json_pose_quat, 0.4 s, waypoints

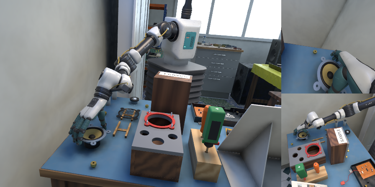R 461 -716 46, 18 3 -98, 43 -90 5, 96, tips -4 -14 119, 21 120 115, 4 114 121, -13 115 117, -29 118 91. Base. Camera 1054 -869 456, -82 45 -36, 46 89 7
{"arm": {"position": [0.461, -0.716, 0.046], "rotation": [0.005, 0.971, 0.220, 0.090], "gripper": 0.096, "thumb": [-0.004, -0.014, 0.119], "index": [0.021, 0.120, 0.115], "middle": [0.004, 0.114, 0.121], "ring": [-0.013, 0.115, 0.117], "little": [-0.029, 0.118, 0.091]}, "base": [0.000, 0.000, 0.000]}

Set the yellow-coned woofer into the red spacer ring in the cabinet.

{"arm": {"gripper": 0.092, "thumb": [-0.008, -0.003, 0.120], "middle": [0.004, 0.099, 0.126], "ring": [-0.013, 0.100, 0.123], "little": [-0.028, 0.119, 0.091]}, "base": [0.000, 0.000, 0.001]}
